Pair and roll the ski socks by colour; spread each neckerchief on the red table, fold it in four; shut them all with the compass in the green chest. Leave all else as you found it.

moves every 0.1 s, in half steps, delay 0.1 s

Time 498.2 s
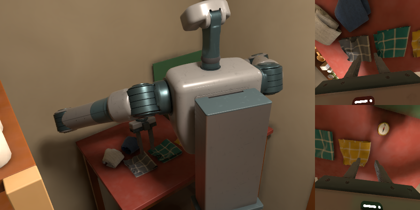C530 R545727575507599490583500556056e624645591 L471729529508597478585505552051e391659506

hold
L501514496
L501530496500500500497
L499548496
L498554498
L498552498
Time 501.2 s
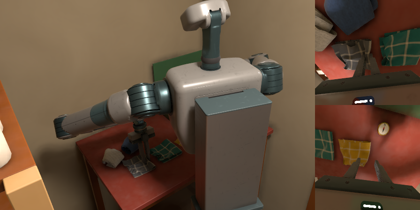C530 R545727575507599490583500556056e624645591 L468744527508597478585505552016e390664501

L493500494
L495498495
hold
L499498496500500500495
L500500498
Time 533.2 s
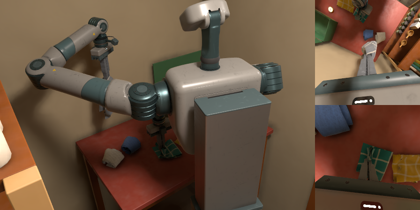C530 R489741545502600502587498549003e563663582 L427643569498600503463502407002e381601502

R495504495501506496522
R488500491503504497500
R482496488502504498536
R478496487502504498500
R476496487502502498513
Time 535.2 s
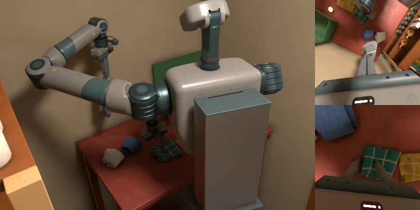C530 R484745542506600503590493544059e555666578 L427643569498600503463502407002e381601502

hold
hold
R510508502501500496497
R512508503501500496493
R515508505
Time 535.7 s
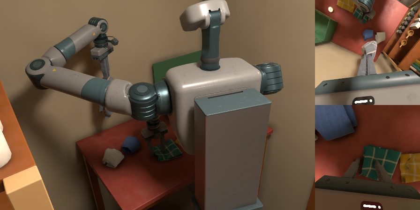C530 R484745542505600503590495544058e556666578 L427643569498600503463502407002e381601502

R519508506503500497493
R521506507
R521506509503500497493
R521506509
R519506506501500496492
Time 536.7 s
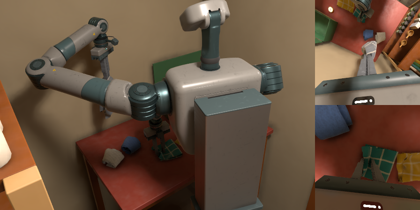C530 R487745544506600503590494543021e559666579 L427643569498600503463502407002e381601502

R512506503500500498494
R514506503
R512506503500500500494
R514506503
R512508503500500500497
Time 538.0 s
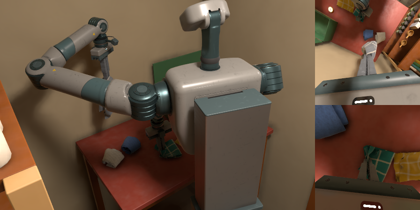C530 R489745545506600503590493543006e561666580 L427643569498600503463502407002e381601502

hold
hold
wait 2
R508496500
R510486502498500502500
R514472503e513480515
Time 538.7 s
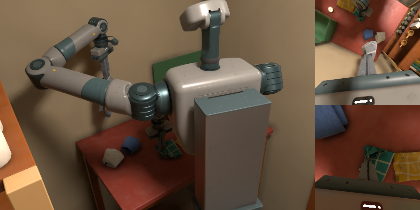C530 R490745546506600503590493543003e561665581 L427643569498600503463502407002e381601502

R514460503497500505500
R514454503
R514452503499500506500
R513452505497500505500
R514456503
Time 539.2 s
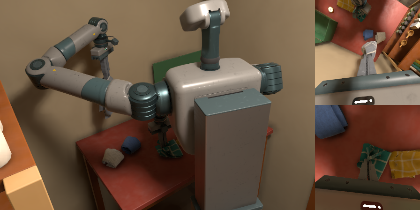C530 R492738547503600502590496543003e565661584 L427642569498600503463502407002e381601502

R509460504497500503500
R510468502499500504500
R506478501
R504488499
hold
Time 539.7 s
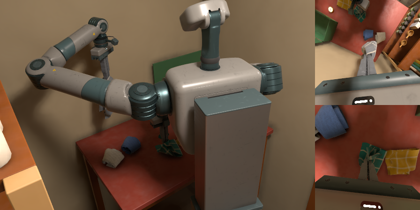C530 R494730547500600500590500543003e569658587 L427643570498600503463502407002e381601502

R502498498
hold
hold
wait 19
R503510497500502500500
R503522497
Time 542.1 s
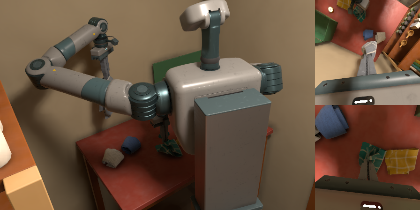C530 R494730547500600500590500543003e569658587 L427643570498600503463502407002e381601502

R503538497500504498500
R503544497502506498500
R503546497502508498500
R503544497502508498500
R503536495502506498500
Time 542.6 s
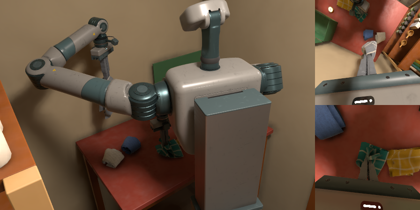C530 R494736547501600501591499541003e569662585 L427643570498600503463502407002e381601502

R503528497503506497510
R499516496503504497506
R493506494503504497516
R485498493500504498500
R479496491500504498539
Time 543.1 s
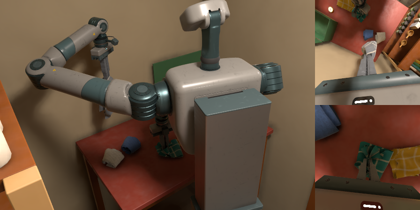C530 R494743546504600502593496537013e567665583 L427643569498600503463502407002e381601502

R476494489501504496500
R476496489501502496513
R478496489501502496500
R481496492500502498500
hold
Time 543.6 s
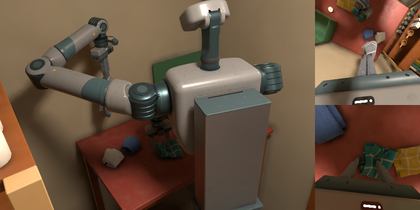C530 R489742545506600502594493535066e560665580 L427643569498600503463502407002e381601502

hold
R500498498
hold
hold
R509500504499504506500
R517502508498508510500
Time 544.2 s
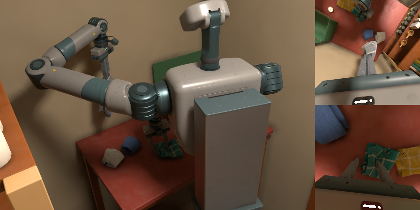C530 R487742544507600502594493534066e559665579 L427643570498600503463502407002e381601502

R519506508
R514508503
R506512499
R500514498
R500514498
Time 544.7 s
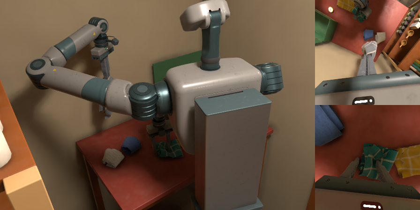C530 R490744545503600501595497531066e564667581 L427643570498600503463502407002e381601502

R500512498
hold
hold
hold
hold
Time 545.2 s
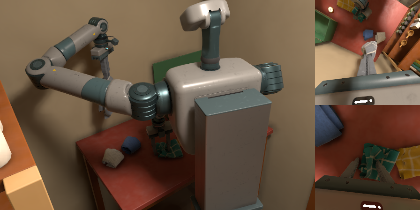C530 R489745545503600501595497531066e564668580 L427642569498600503463502407002e381601502

hold
hold
hold
R506506499500500500497
R510506500
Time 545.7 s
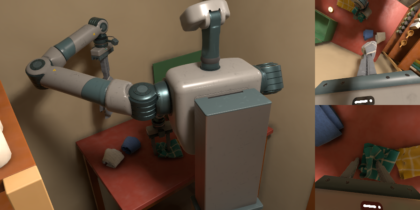C530 R489745545503600501595497531066e564668580 L427643569498600503463502407002e381601502

R514506501500500500497
R516506503500500500490
R516506503
R514506503500500502494
R514506501
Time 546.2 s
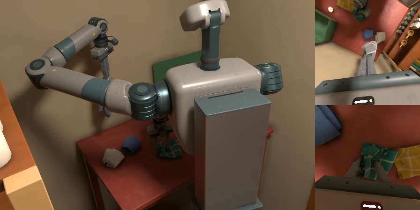C530 R491745546503600501595497531047e565668581 L427643569498600503463502407002e381601502

R512506501500500502494
R514506501
R512506501500500500494
R514506501
R512506501500500500493
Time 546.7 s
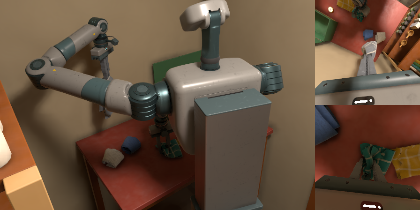C530 R492745546502600501595497531035e567668581 L427643569498600503463502407002e381601502

R514506503
R512506501498500500494
R514506503
R514508501500500500493
R514508501
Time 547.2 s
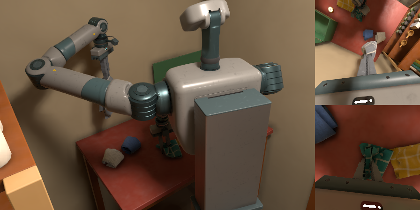C530 R494745547503600501595497531022e569668582 L427643569498600503463502407002e381601502

R514508501500500500493
R514508501
R514508501500500500497
R514508501e505496503
Re503496503
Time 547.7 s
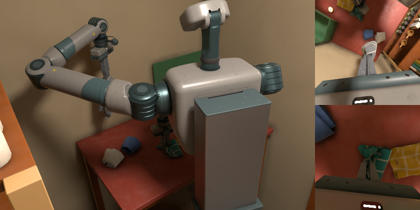C530 R495745547502600501595498531009e570668582 L427643569498600503463502407002e381601502

hold
hold
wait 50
R508496502
R510486502
R510472502500498500500
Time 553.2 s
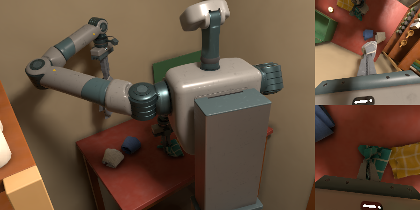C530 R496745547502600501595498531008e571666583 L427643569498600503463502407002e381601502

R508460502500498502495
R508454502500498502500
R508452502500498502500 L503498497
R508452500498496502500
R506454501
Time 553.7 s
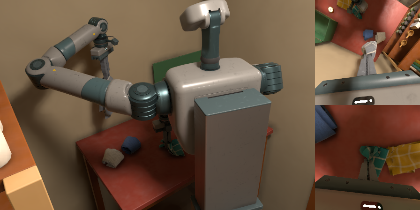C530 R498738548501600501595498532004e572663585 L427643569498600503463502407002e381601502

R506462501500498502500
R506468501500498502500
hold
R504488499
hold
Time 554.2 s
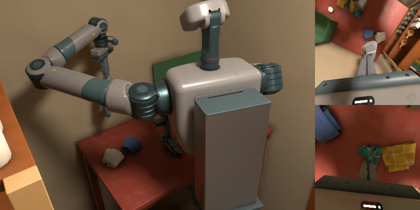C530 R498731549500600500594500534004e574659587 L427643569498600503463502407002e381601502

R502498498
hold
hold
hold
R504482501
R505466505500498500500
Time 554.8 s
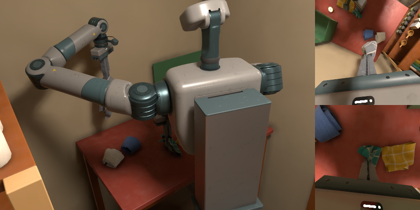C530 R498730549500600500594500534004e574659587 L427643569498600503463502407002e381601502

R506448510
R506440510500496500500
R506432511
R507428514500496500500
R507426516500496500500
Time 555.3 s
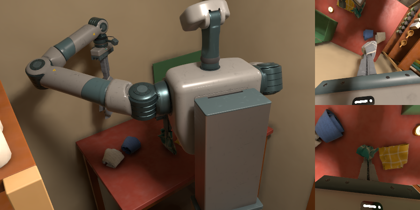C530 R499722550500600500594500535004e574653590 L427643569498600503463502407002e381601502

R509426516
R508428518500496500500
R510430521500496500500
R512432529500496498500
R516434538500496498500
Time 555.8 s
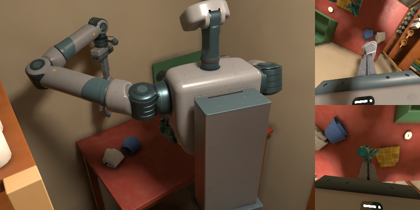C530 R500707554500600500593500538004e576644593 L427643569498600503463502407002e381601502

R522434552500496498500
R525432563502494500500
R531432576
R532434587504496499500
R535442594504496499500e553448511
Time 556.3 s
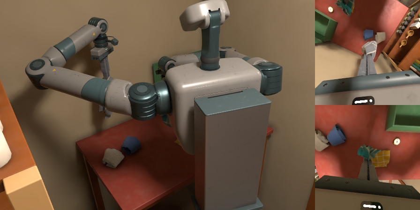C530 R504692565500600501591500541004e582633596 L427643569498600503463502407002e381601502

R534448597504494499500
R536460600506494499500
R536470600506494499500
R535484604506494499500
R534492610506496499500
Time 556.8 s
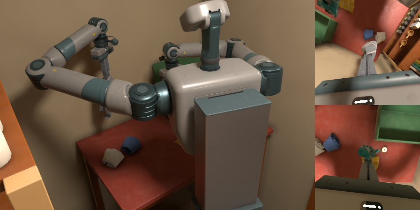C530 R510683583501600503590498544004e593625598 L427643569498600503463502407002e381601502

R534498618509496498500
R534502628509494498500
R534502634511494498500
R535504639511494498500
R535504639511494498500
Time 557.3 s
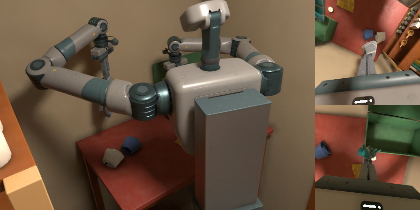C530 R517682610502600508588495548004e600623598 L427643569498600503463502407002e381601502

R534506634511494498500
R534506626511494498500
R535508612511496496500
R535508594511496496500
R535510573509496496500
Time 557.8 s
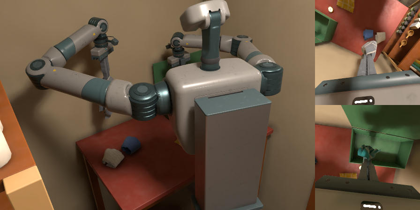C530 R523684638503599513586490551004e601622598 L427643570498600503463502407002e381602502

R535516555509496496500
R534526540508498493500
R534540530508498493500
R533552526508498493500
R532564523508498493500
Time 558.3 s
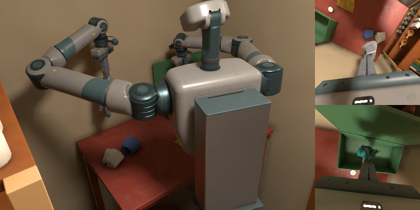C530 R530688650507598519584484552004e602623598 L427643569498600503463502407002e381601502

R530574523508498493500
R528578520506498491500
R525580518506498491500
R523576515506498493500
R520572512508498493500
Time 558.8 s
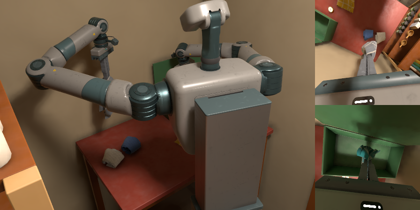C530 R536703655512597523582477552004e602630597 L427643569498600503463502407002e381602502

R520562511
R516550510505498497500
R511532504
R505514503502500498500
hold
